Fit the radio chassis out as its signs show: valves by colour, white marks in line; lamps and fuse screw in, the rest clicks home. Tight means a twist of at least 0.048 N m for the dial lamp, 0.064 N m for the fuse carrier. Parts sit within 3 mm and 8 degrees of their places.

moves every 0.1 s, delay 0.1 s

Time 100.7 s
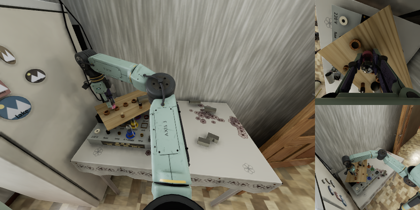C538 R431593374509599504483497599027e503547329 E520538

hold
hold
hold
hold
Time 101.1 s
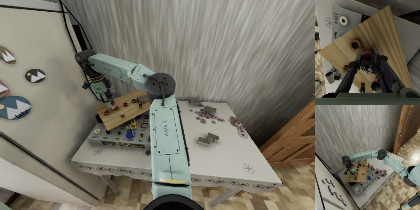C538 R431593374509599504483498599027e503547329 E520538

hold
hold
hold
hold
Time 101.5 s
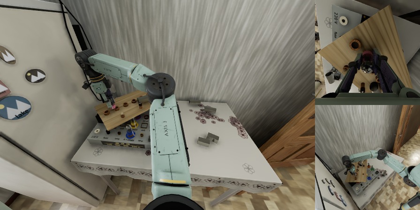C538 R431593374509599504483498599027e503547329 E520538

hold
hold
hold
hold
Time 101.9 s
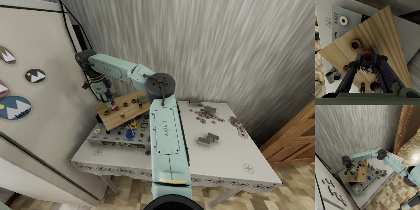C538 R431593374509599504483498599027e503547329 E520538

hold
hold
R500500499
R500500497
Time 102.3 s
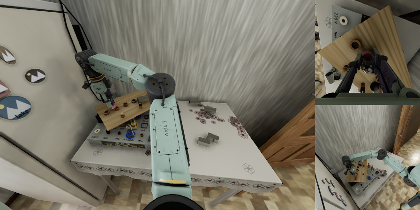C538 R431593374509599504483498599027e503547329 E520538

R500500494
R501500493
R501500494
R501500494
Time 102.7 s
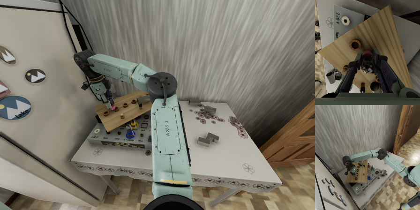C538 R431593372509599504483497599027e504546328 E520538

R500500494
R500500494
R501500494
R501500494
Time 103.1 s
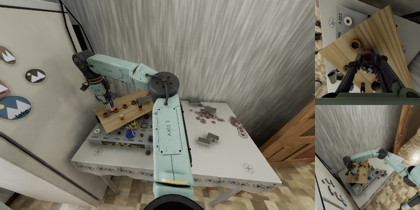C538 R431593370509599505483497599027e506546328 E520538

R501500494
R501501494
R501500494501501499500
R501500494
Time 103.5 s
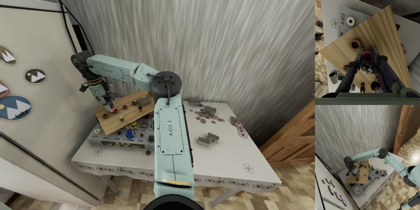C538 R432593367509599505483497599027e507545328 E520538

R501500494
R501500494
R501500494
R501500494
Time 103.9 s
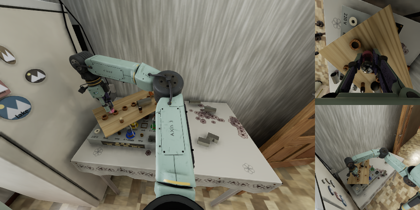C538 R432593365510599505483497599027e509545328 E520538

R501500494
R500500494
R500500494
R501500494
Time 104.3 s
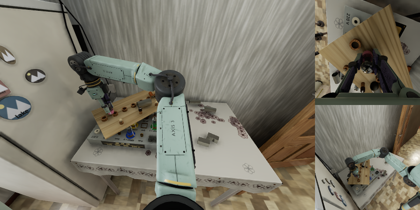C538 R432593362510599505483497599027e510544327 E520538

R501500494
R501500494
R501500494
R501500494
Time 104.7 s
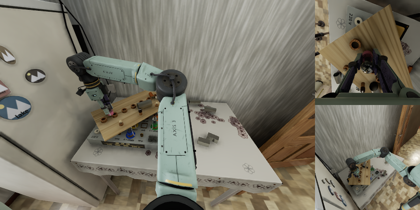C538 R433593360510599505483496599027e511544327 E520538

R501500495
R500500494
R501500494
R501500494
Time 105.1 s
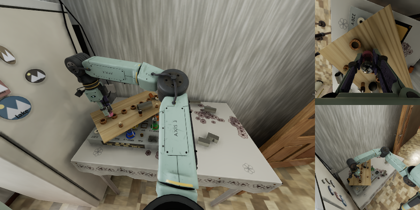C538 R433593357510599505483497599027e512543327 E520538

R501500494
R501500494
R501500494
R500500494
